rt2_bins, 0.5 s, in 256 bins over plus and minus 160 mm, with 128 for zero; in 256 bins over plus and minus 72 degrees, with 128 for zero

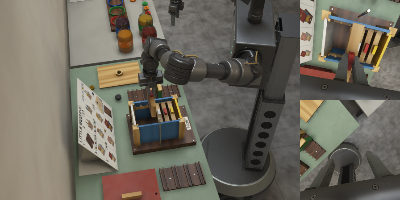R 448 -282 1090, 0 0 -100, -18 -98 0, 70. L 494 276 1056, 0 0 -100, -94 -33 0, 11. Base. Camera 247 1534 2382, 14 -67 -73, -99 -17 -3

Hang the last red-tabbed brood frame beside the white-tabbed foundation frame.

0 128 128 128 128 128 128 94 125 131 124 128 128 128 255 128 128 128
